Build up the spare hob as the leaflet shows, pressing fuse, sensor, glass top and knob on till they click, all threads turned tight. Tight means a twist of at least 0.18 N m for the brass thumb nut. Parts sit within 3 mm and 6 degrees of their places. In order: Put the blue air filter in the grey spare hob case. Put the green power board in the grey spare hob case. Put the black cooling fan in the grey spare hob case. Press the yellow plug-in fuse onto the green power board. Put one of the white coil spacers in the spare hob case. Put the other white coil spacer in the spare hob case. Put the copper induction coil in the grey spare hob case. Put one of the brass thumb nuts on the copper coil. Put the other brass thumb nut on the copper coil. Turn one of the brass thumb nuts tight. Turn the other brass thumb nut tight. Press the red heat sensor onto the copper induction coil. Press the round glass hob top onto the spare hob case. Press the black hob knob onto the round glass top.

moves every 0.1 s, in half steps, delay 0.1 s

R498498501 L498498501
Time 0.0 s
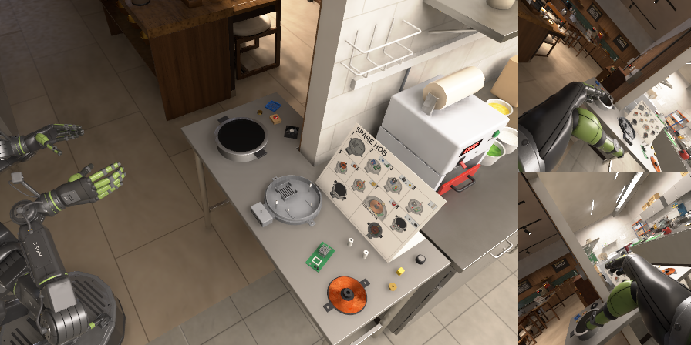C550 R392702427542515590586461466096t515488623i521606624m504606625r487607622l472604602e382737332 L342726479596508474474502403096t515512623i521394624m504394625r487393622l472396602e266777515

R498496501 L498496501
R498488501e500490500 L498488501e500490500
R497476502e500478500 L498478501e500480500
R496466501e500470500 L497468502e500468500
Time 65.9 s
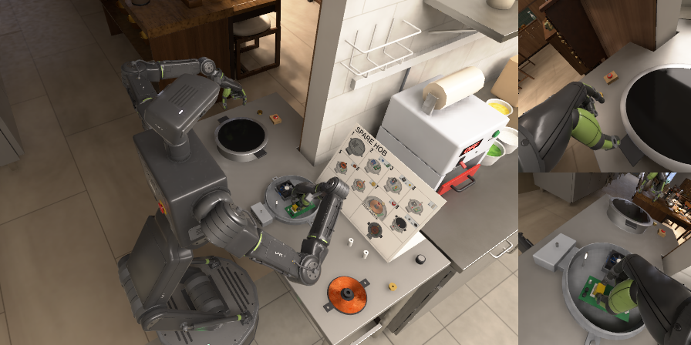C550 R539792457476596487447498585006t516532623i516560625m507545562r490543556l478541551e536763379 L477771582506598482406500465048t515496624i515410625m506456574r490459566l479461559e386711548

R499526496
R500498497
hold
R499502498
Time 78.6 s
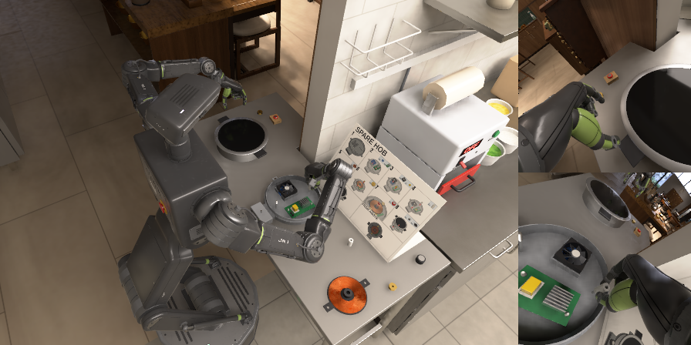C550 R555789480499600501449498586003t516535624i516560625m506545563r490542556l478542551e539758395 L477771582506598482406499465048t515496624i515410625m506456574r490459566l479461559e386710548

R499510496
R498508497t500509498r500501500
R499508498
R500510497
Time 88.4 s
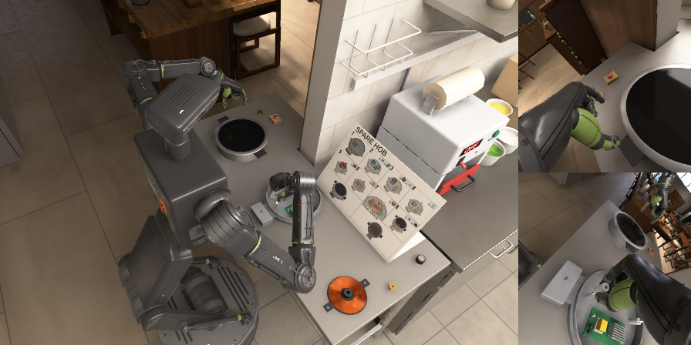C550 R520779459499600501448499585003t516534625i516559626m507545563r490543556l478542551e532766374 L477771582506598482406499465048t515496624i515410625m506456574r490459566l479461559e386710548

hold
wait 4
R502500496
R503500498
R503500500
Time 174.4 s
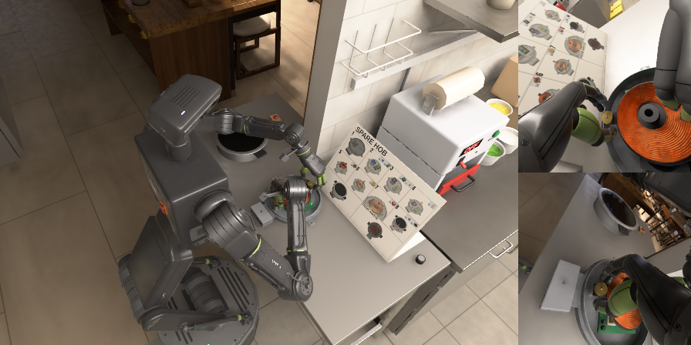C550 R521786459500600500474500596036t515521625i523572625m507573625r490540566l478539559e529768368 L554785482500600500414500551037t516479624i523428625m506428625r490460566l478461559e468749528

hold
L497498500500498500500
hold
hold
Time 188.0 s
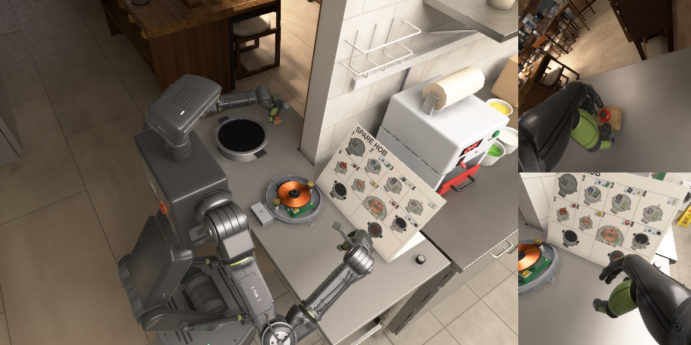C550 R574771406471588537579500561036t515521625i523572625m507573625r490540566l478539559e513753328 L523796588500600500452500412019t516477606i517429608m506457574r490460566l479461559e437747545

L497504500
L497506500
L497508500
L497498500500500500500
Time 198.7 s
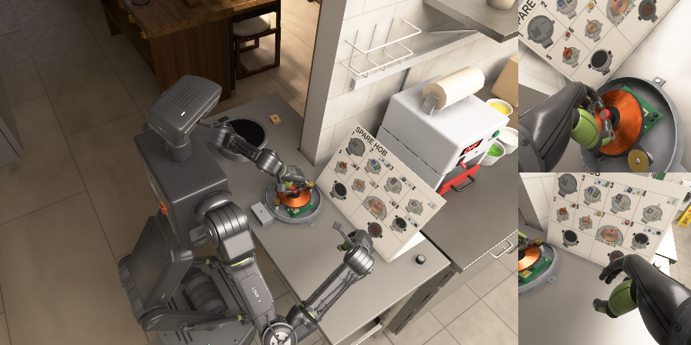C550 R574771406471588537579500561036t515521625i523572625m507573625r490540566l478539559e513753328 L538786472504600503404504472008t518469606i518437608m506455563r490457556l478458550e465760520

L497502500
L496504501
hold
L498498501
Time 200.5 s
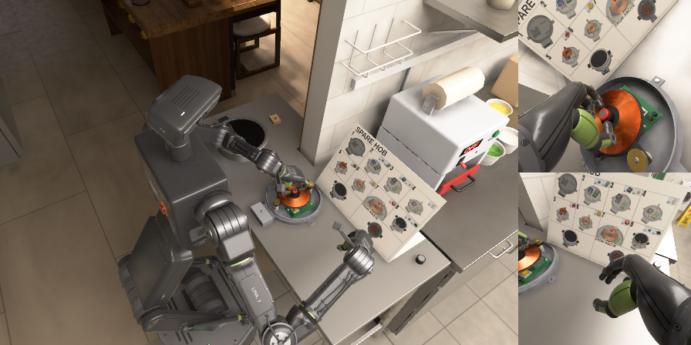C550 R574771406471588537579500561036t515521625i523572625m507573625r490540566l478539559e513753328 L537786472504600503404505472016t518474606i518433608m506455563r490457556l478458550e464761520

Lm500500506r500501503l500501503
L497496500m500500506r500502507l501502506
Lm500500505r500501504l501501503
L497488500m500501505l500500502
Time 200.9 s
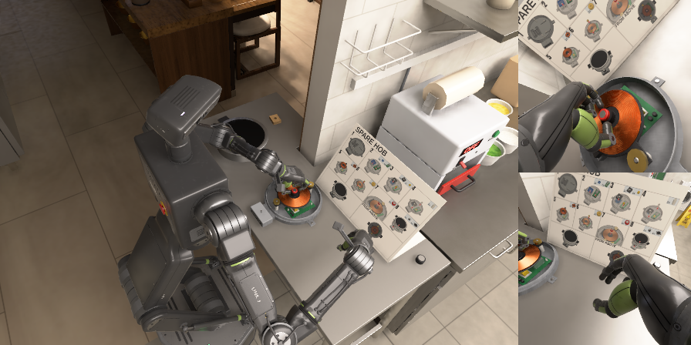C550 R574771406471588537579500561036t515521625i523572625m507573625r490540566l478539559e513753328 L537786471504600502404505472017t517475606i517431608m506455570r490460562l478461556e464761520

L497480502r500500502l500500502
L497476500r500500502
L497476500r500500502
L497484500r500500502l501500502
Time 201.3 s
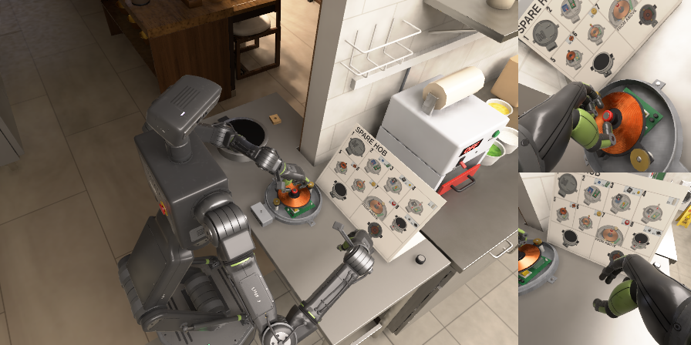C550 R574771406471588537579500561036t515521625i523572625m507573625r490540566l478539559e513753328 L537782471504600502404505472016t517475606i517431608m506456574r490460564l478461558e466759520

Lr500500502
L496498501
hold
Lt500496500i500504500
Lt501495500i501505500
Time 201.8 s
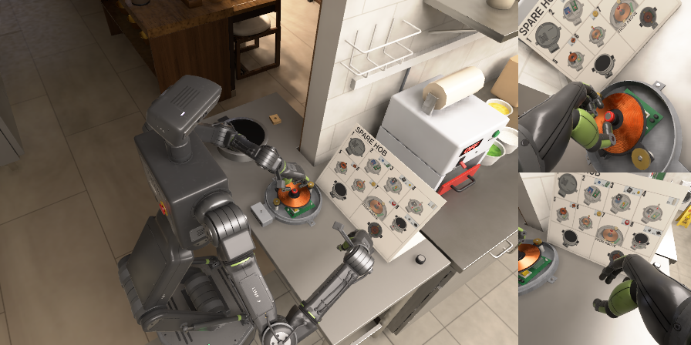C550 R574771406471588537579500561036t515521625i523572625m507573625r490540566l478539559e513753328 L537781471504600502404505472015t517474606i517432608m506456574r490460566l479461560e466759520

Li501505500
Lt500498500i501505500
Lt500499500i501505500
Lt500498500i501505500
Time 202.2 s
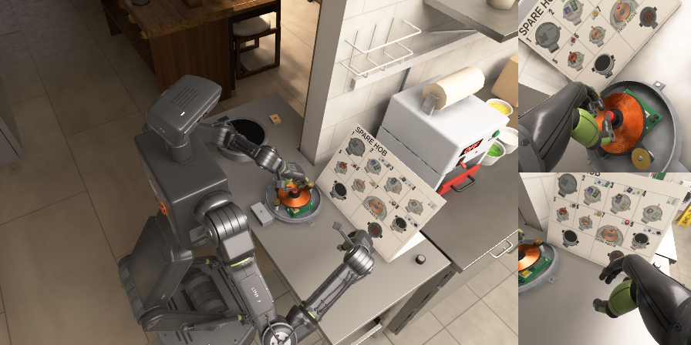C550 R574771406471588537579500561036t515521625i523572625m507573625r490540566l478539559e513753328 L537781471504600502404505472008t518470607i518438608m506456574r490460566l479461560e466759520

Lt500497500i500505500
Lt500496500i500505500
Lt500496500i500505500
Lt500497500i501506500
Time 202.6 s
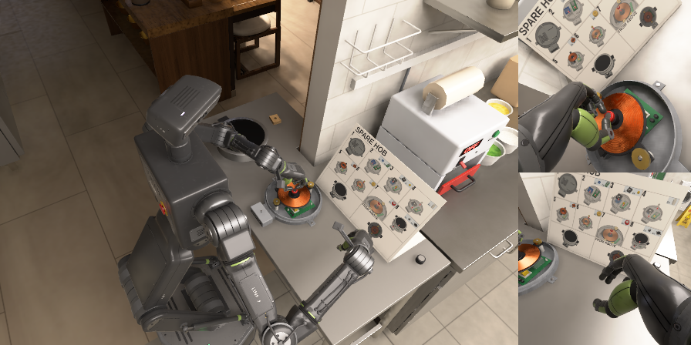C550 R574771406471588537579500561036t515521625i523572625m507573625r490540566l478539559e513753328 L537781471504600502404505472000t518466607i519444608m506456574r490460566l479461560e466759520

Lt500497499i501505499
Lt500497499
Lt500497500
Lt500497500
Lt500496500
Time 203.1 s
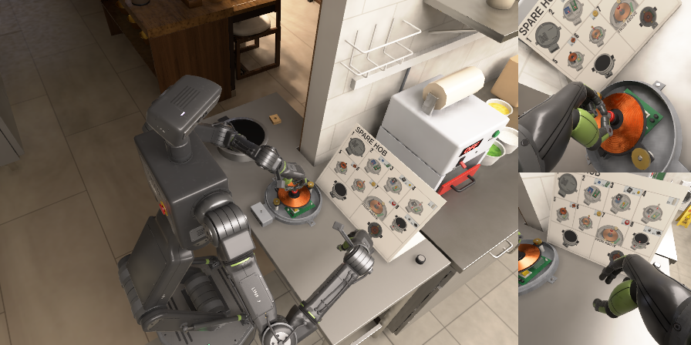C550 R574771406471588537579500561036t515521625i523572625m507573625r490540566l478539559e513753328 L537781471504600502404505472000t518462606i520449608m506456574r490460566l479461560e466759520

L497500500t500495500
L497506500t500499499i500502499
L498508501t500498498i500503498m500500498r500500498l500500498
L498508501m500500497r500500497
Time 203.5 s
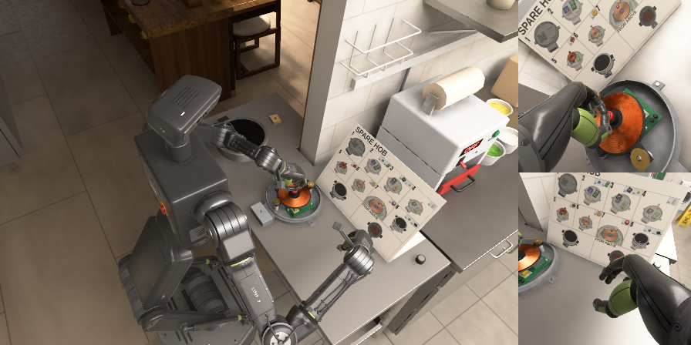C550 R574771406471588537579500561036t515521625i523572625m507573625r490540566l478539559e513753328 L537782471504600502404505472000t517460606i519449608m506456573r490460566l479461559e465760520

L497508500m500500497r500500497l500500497
L497510500m500500497r500500497
L498510501r500499498l500499498
L497512502t501496498i501504498r500499498
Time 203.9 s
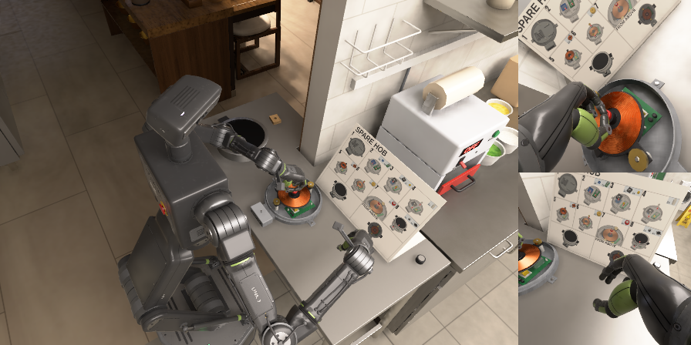C550 R574771406471588537579500561036t515521625i523572625m507573625r490540566l478539559e514753328 L537784471505600502404505472000t517460605i519449607m507456569r490459562l478460556e465760520

L497514502t501492496i501507496m500500498r500499498l500499498
L497518502t502491496i502508496m500500497r500500497l500499498
L496522501t501491496m500500497r500499497l501499498
L496524501m500500497l500499498
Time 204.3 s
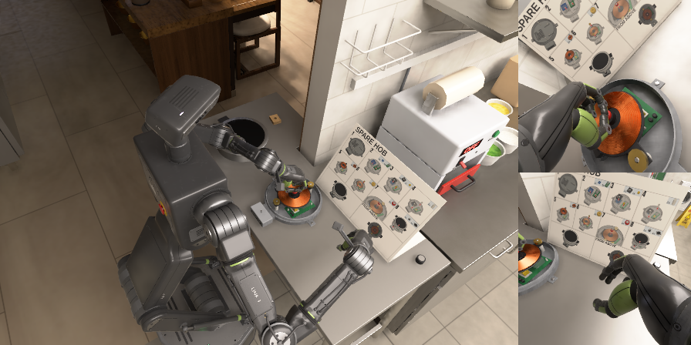C550 R573771406471588537579500561036t515521625i523572625m507573625r490540566l478539559e514753328 L538784471506600502404506473000t516460604i520450606m507456567r490459559l478459554e464761520

L496528505m500500497r500499498l500499498
L496532505r500499498l500500498
L500500503501500502500m500499498
L498500504501500504500
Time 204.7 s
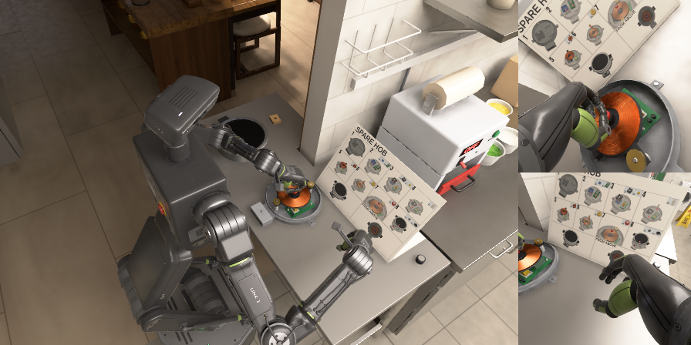C550 R573771406472588537579500561036t515521625i523572625m507573625r490540566l478539559e514753328 L537784471506600502404506473000t516460605i520450606m507456563r490457557l478458551e464761520

hold
hold
hold
hold
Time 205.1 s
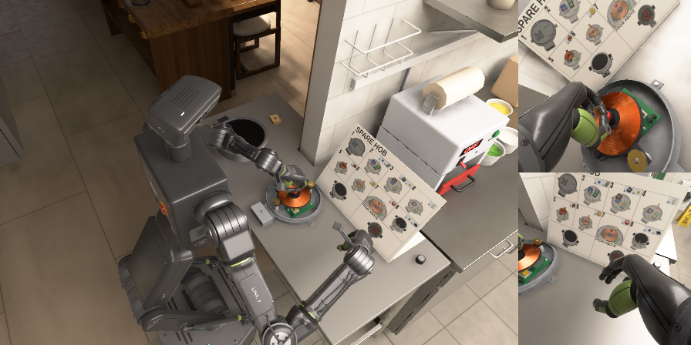C550 R574771406471588537579500561036t515521625i523572625m507573625r490540566l478539559e514753328 L538784471505600502404505473000t516460605i519450607m507455563r490457556l478458551e464761520

L495502504501500502500
hold
L495500504
L495496504
L495478504
L496456505
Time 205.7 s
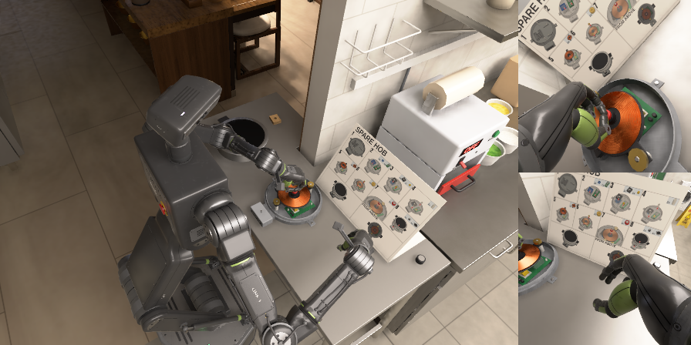C550 R574771406471588537579500561036t515521625i523572625m507573625r490540566l478539559e514753328 L537783471504600502404505473000t516460605i519450607m507455563r490457556l478458551e465760520

L491432512500500500500r499499499
L481418522
L470412537
L459414553500500503500e500460540
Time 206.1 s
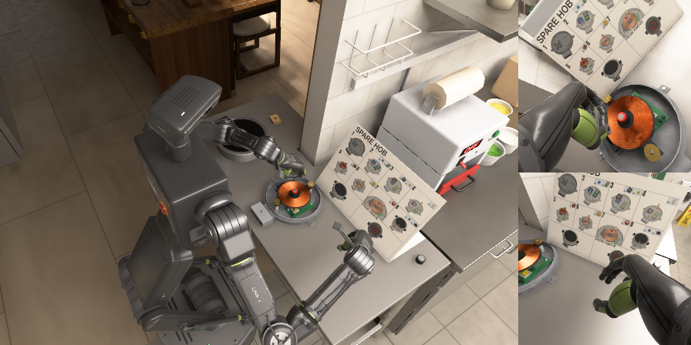C550 R574771406471588537579500561036t515521625i523572625m507573625r490540566l478539559e514753328 L534767476505600502404505473000t516460606i519450607m507455563r489457556l478458551e468755523

L453420565e486446558
L448428571t502493497i501506497m500499499r500500499l500499499e470426577
L445436576t501499499i500501499m500499498r500499498e450412587
L441442579500500503500i500501499m500500501r500500501l501500501e431406589
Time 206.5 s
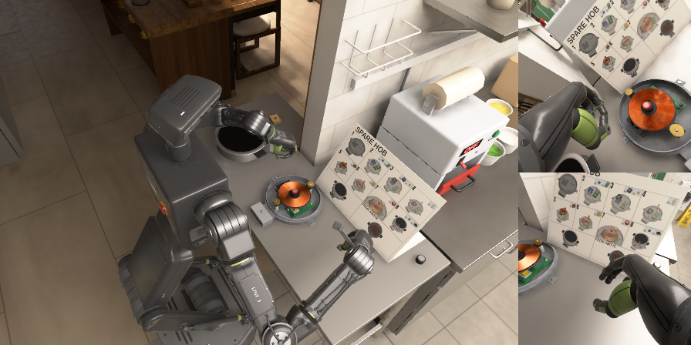C550 R574771406471588537579500561036t515521625i523572625m507573625r490540566l478539559e513753328 L524751490504600502404504473000t516460606i519450607m507454562r490456555l478457550e461741539

L440448580t501499499i500500499m500501503r500501503l501502503e416418575
L438454581t501499499m500502505r500502504e405444556
L438458584500500503500l501501503
L437462587m500501503r500501502
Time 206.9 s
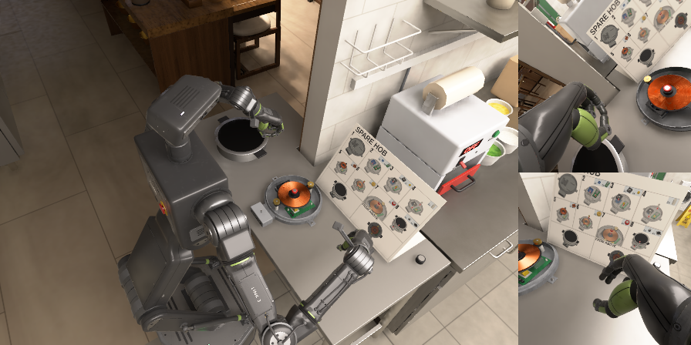C550 R574771406471588537579500561036t515521625i523572625m507573625r490540566l478539559e513753328 L511741508502600502404503473000t517461605i519449607m507456566r490458559l478459553e441727552

L436468588
L435472586498500501500
L435476586
L434480589500500503500
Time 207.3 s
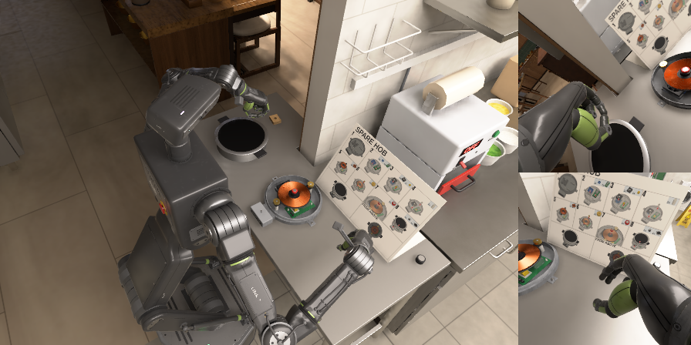C550 R574771406471588537579500561036t515521625i523572625m507573625r490540566l478539559e513753328 L498735526502600502404502473000t517461605i519449607m507457567r490459560l479459554e415721555

L434484589i501502500
L434490589
L434496589498498501500
L434502589
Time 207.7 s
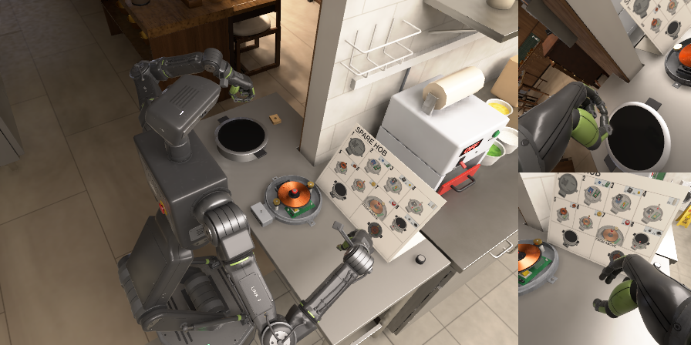C550 R574771407471588537579500561036t515521625i523572625m507573625r490540566l478539559e513753328 L484733546500600501404500473000t517461605i520449607m507457568r490459560l479459554e389709549

L433510587
L435520586
L439532583501500502500
L445546573
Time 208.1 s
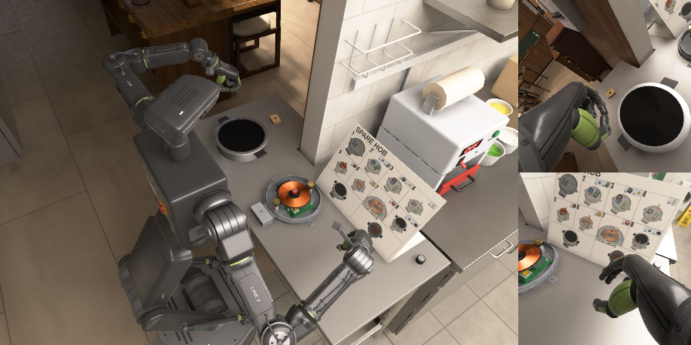C550 R573771406471588537579500561036t515521625i523572625m507573625r490540566l478539559e513753328 L470738564499600501404500472000t517461605i520449607m507457568r490459560l479459554e375695539

L457556557
L470560540
L482560523t501498500
L488552511
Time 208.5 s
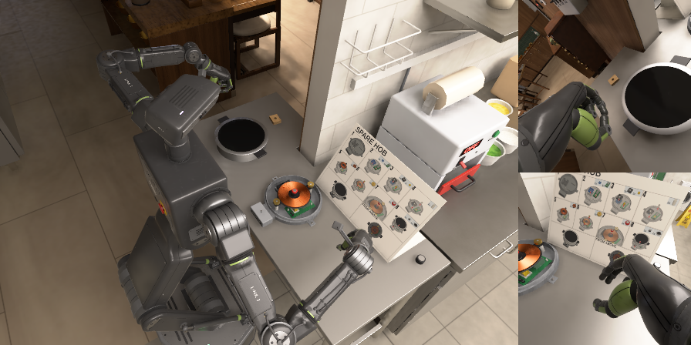C550 R573771407471588537579500561036t515521625i523572625m507573625r490540566l478539559e513753328 L463750574499600501404499472000t517461606i520449607m507457568r490459560l479459554e373693537

L496530501
L499508498
hold
hold
Lt500498499
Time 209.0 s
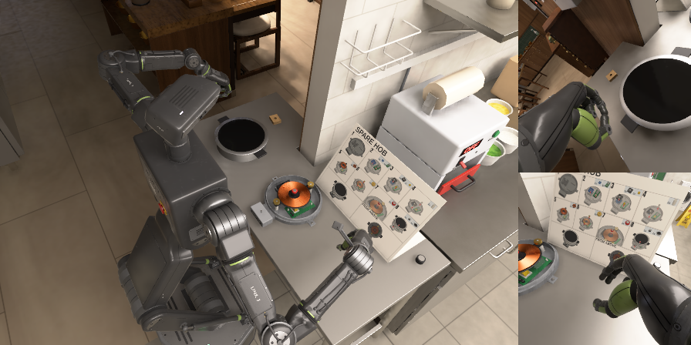C550 R573771406471588537579500561036t515521625i523572625m507573625r490540566l478539559e514753328 L463754574499600501404499472000t517461606i520449608m507457568r490459560l479459554e373693537

hold
L503500498
hold
L500498497
hold
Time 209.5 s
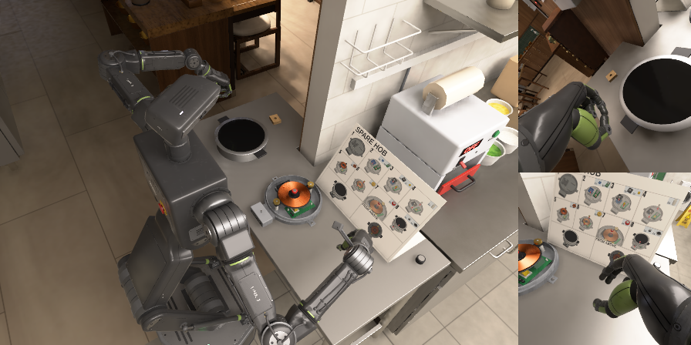C550 R573771407471588537579500561036t515521625i523572625m507573625r490540566l478539559e514753328 L463754574499600501404499473000t517461606i520449608m507457568r490459560l479459554e373693538

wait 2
L502498499
L508496497500502500500
L516496495498504501500
L524494492498504501500
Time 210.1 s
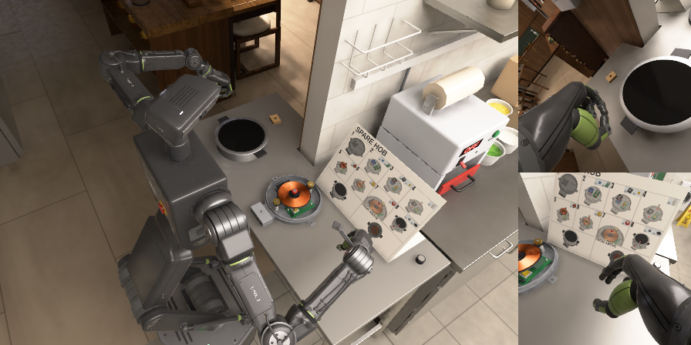C550 R573771406472588537579500561036t515521625i523572625m507573625r490540566l478539559e514753328 L465754574499600501403499474000t517461606i520449608m507457568r490459560l479459554e374694539

L530492490500506500500e516510515
L536490488499508498500e520510517
L541490484497508500500e527518522
L546490481496508498500e531528524
